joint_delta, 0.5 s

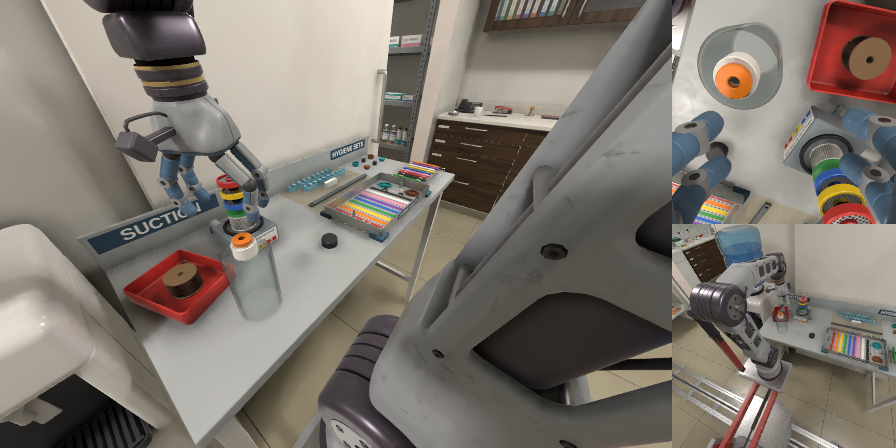R joints -2 -18 118 -6 76 -26, 625 -15 188, 7 -11 -99, 87 49 1, 83, tips 18 -50 147, 18 49 147, -18 50 147, -18 -49 147. Torso joints 218. Base. Camera 304 120 358, 51 -65 -57, -79 -61 0

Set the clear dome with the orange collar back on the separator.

R520448541563544472499t500501500i500500500m500500500r500500500
